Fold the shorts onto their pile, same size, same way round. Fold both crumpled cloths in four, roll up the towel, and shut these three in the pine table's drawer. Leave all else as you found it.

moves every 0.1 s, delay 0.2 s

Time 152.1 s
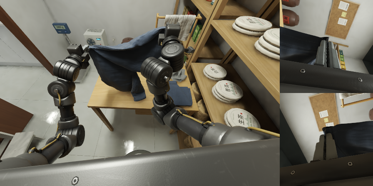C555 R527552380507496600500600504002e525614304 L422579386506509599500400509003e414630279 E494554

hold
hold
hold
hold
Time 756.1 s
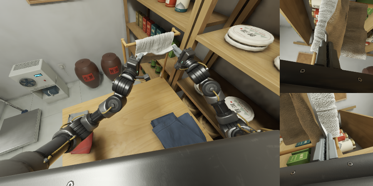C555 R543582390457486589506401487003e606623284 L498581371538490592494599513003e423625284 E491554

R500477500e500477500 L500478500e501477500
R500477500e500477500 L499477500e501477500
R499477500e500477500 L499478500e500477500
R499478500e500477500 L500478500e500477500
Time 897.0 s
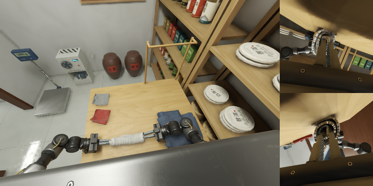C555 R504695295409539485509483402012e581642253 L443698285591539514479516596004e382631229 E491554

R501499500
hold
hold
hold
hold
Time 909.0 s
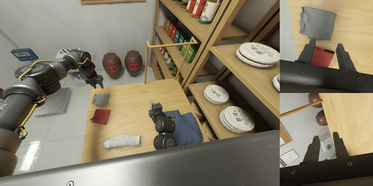C555 R515652335480553583504585447029e551641221 L415659376499600508600501499046e403570315 E491554

R499522500e499522500 L500522500e499521500
R499528500e503524500 L499528500e501526500
R500530501e505525500 L500530500e502528500
R501527500e503524500 L501527500e501526500
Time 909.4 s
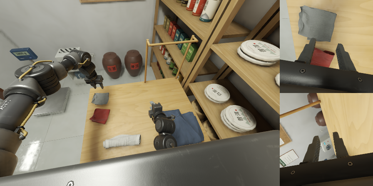C554 R514652335480553583504585447029e550641221 L414660377499600508600501499046e403571315 E491554

R501524500e500524500 L501523500e500524500
R500523499e500524500 L500523500e500524500
R500524499e501524500 L499524500e500524500
R500524500e500524500 L500525500e500524500
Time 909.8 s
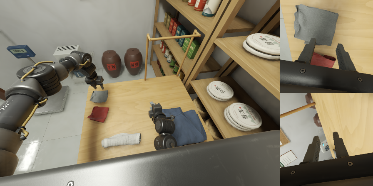C555 R515653335480553583504585447029e552641221 L414661376499600508600501499046e403571315 E491554

R500524500e499524500 L500523501e499524500
R500523500e499524500 L501522500e499524500
R500519500e497523500 L500519500e497521500
R500513500e495519500 L500513500e496516500
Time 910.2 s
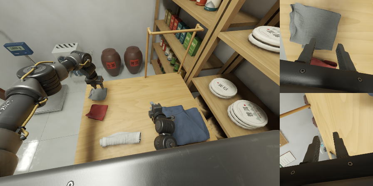C555 R515653335480553583504585447029e552641221 L414661377499600508600501499046e404571315 E491554

hold
L500501500
hold
hold
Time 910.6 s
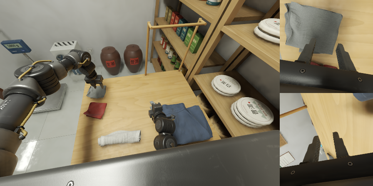C555 R515652335480553583504585447029e550641221 L415659377499600509600501499046e403570315 E491554

hold
L500503500
L500505500500499500500
L500509500
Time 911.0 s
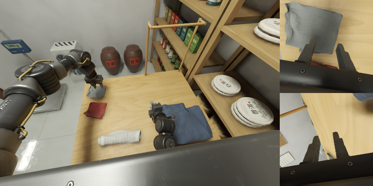C555 R514652335480553583504585447029e550641221 L414659377499600508600501499046e403570315 E491554

L500512501500498500500
L500516502499498500500
L499518502499497500500
L500520501498497500500
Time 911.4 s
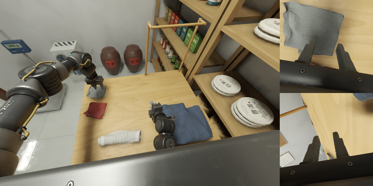C555 R515652335480553583504585447029e550641221 L414662377499600508600501500046e405572315 E491554

L499520501499497500497e542516503
L500518503500497500497e538515502
L499514503500498500497e524513499
L500510502
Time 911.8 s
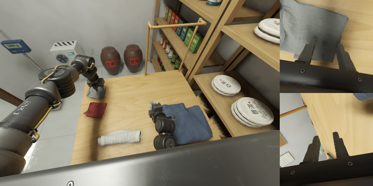C555 R515652335480553583504585447029e550641221 L414670377499600506600500504046e418577317 E491554

L499506501499499500500
L500504500
hold
hold
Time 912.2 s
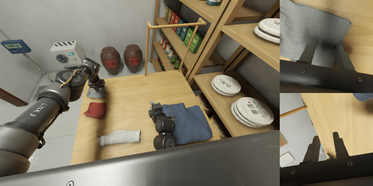C555 R515652335480553583504585447029e550641221 L414674378499600505600500507043e425581316 E491554

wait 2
L499501500
L500502500
L500503500
L500504500
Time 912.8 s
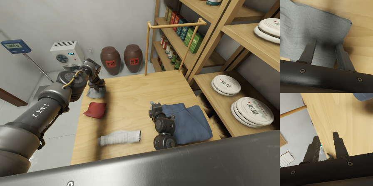C555 R515652335480553583504585447029e550641221 L414674378499600505600500507043e424581316 E491554

L500504500
hold
hold
hold
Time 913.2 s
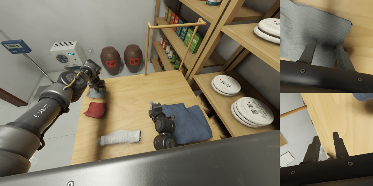C554 R514652335480553583504585447029e550641221 L414675378499600505600501507043e424582316 E491554

hold
hold
hold
L500503500
hold
hold
L500503500500500500497
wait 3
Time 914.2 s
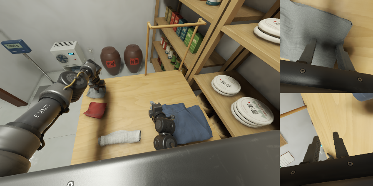C554 R514652335480553583504585447029e550641221 L414675378499600505600501507040e425582316 E491554

L500504500500500500496
hold
L500503500500500500495
hold
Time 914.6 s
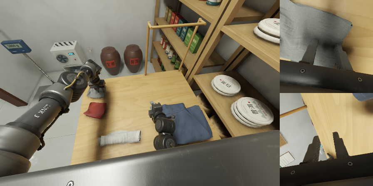C554 R514652335480553583504585447029e550641221 L414675379498600505600501507037e425582316 E491554

L500503500500500500496
hold
L500504499500500500495
hold
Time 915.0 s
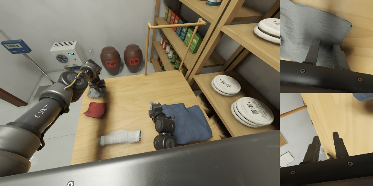C554 R514652335480553583504585447029e550641221 L414675379498600505600501507029e425582316 E491554

L500503499500500500495
hold
L500504500500500500496
hold
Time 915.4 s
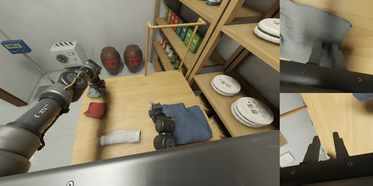C554 R514652335480553583504585447029e550641221 L414675378498600505600501507021e425582316 E491554

L500503499500500500495
hold
L499504499500500500494
hold
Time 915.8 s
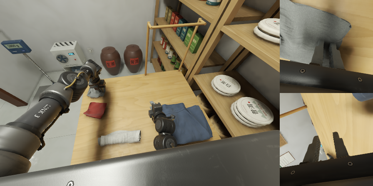C554 R514652335480553583504585447029e550641221 L414675378499600505600501507014e425582316 E491554

L500504499500500500497
L500503499
hold
hold
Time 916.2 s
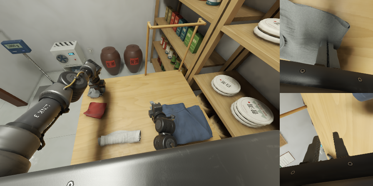C554 R514652335480553583504585447029e550641221 L414675379498600506600501507002e425582316 E491554

L500503499500500500497
hold
hold
hold
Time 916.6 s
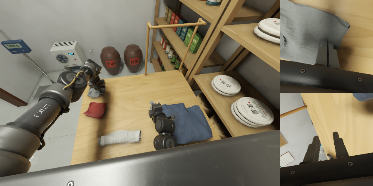C554 R514652335480553583504585447029e550641221 L414675379499600506600501507002e425582316 E491554

L500503499500501500510
L500504499500501500506
L500503499500500500504
hold
hold
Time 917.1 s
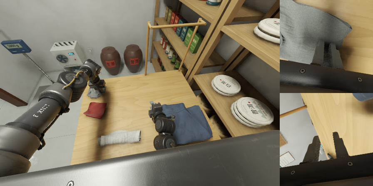C554 R514652335480553583504585447029e550641221 L414675379499600506600501507011e424582316 E491554

L500502499
L500502499499500500506
hold
hold
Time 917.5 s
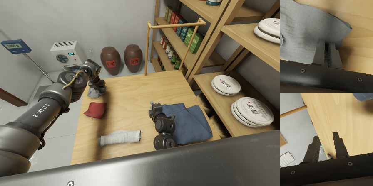C554 R514652335480553583504585447029e550641221 L414675378499600506600501507015e425582316 E491554

hold
L500502500500500500505
hold
hold
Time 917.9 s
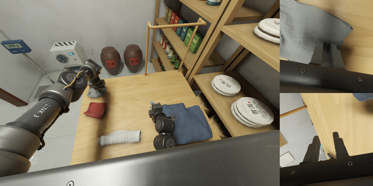C555 R514652335480553583504585447029e550641221 L414675378498600505600501507015e425582316 E491554

hold
L500502500500500500506
hold
hold
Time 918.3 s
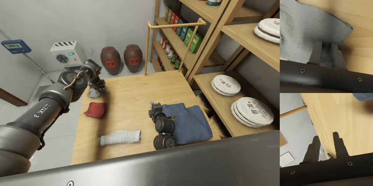C554 R514652335480553583504585447029e550641221 L414675378498600505600501507025e425582316 E491554

hold
L500502499500500500505
hold
hold
hold
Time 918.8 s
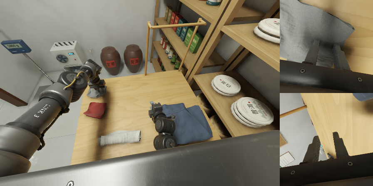C555 R514652335480553583504585447029e550641221 L414675378498600505600501507030e425582316 E491554

L501502500500501500506
hold
L501502500
hold
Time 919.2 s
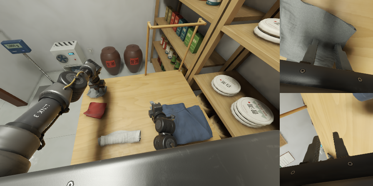C555 R514652335480553583504585447029e550641221 L414675378498600505600501507035e425582316 E491554

L501502500500500499506
hold
hold
hold
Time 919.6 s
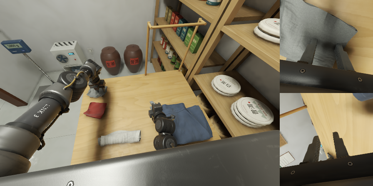C554 R514652335480553583504585447029e550641221 L414675378498600505600501507041e425582316 E491554

L500502499500500500505
hold
hold
L500502500
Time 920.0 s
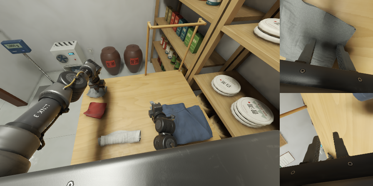C554 R514652335480553583504585447029e550641221 L414675378499600505600501507045e424582316 E491554

hold
hold
hold
hold
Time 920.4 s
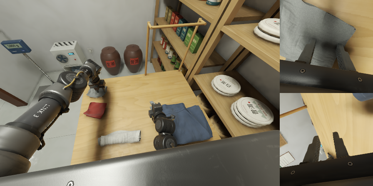C554 R514652335480553583504585447029e550641221 L414675378499600505600501507045e425582316 E491554

L502501499
L504501499
L509501499
L513501499
L519501499
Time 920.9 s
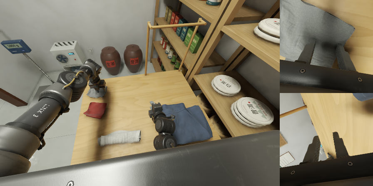C555 R515652335480553583504585447029e550641221 L415675378499600505600501507046e425582316 E491554

L524501498
L527502497
L527502497
L527501497
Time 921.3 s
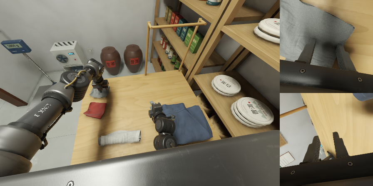C555 R514652335480553583504585447029e550641221 L422675378499600505600501507046e428581316 E491554

L528502496
L528502495
L528502496
L528502495
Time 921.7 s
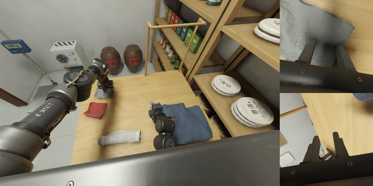C555 R514652335480553583504585447029e550641221 L431675377498600505600501507046e432581316 E491554

L527502495
L527502495
L527502495
L528502494
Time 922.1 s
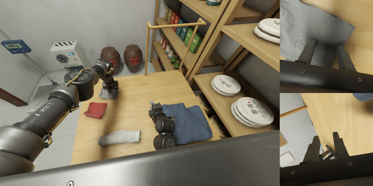C555 R514652335480553583504585447029e550641221 L441675375498600505600501507046e435581317 E491554

L527502493
L527502493
L526502492
L527502491
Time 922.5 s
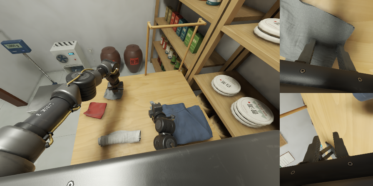C555 R514652335480553583504585447029e550641221 L452675373498600505600501507046e438581316 E491554

L528502489
L528502487
L526502486
L520502484
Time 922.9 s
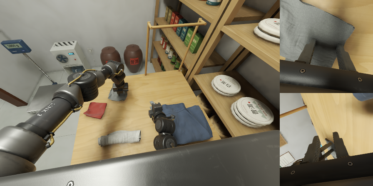C555 R514652335480553583504585447029e550641221 L461675370498600505600501507046e439581316 E491554

L515502481
L510502478
L509503476
L507503474
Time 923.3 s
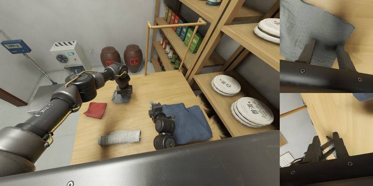C555 R514652335480553583504585447029e550641221 L468675364498600506600501507046e436582316 E491554

L508503473
L506503472
L505503471
L504503471
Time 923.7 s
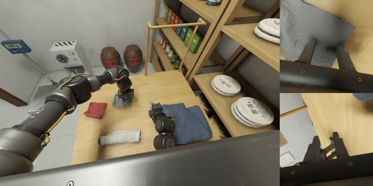C555 R514652335480553583504585447029e550641221 L471675355499600506600501507046e429585315 E491554

L504503472
L503503472
L503503472
L502503472
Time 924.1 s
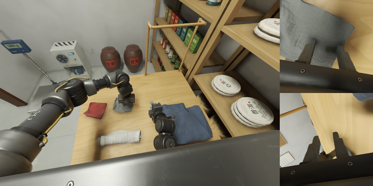C555 R515652335480553583504585447029e550641221 L473675345499600506600501507046e424588313 E491554

L502503472
L501503474
L501503477
L501503481
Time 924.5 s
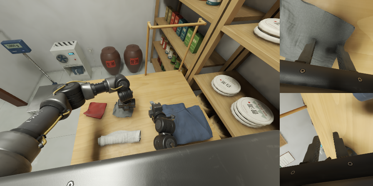C555 R514652335480553583504585447029e550641221 L474675335499600506600501507046e420591312 E491554

L500503485
L500502491
L499502495
hold
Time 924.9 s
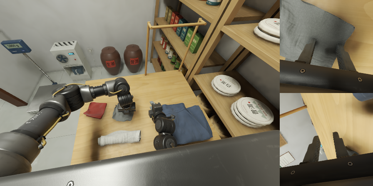C555 R514652335480553583504585447029e550641221 L474675329499600506600501507046e419594310 E491554

hold
hold
L500496500
L500490500e499488506
L500482500e498479510
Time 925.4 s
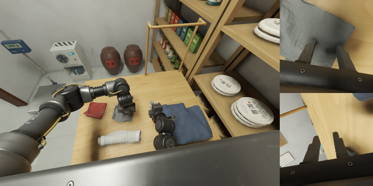C555 R514652335480553583504585447029e550641221 L474675328499600506600501507046e418594310 E491554

L498475500501502500500e496470513
L492469502503506500500e490464513
L484466505505510501500e483456513
L472467508505512501500e473448511
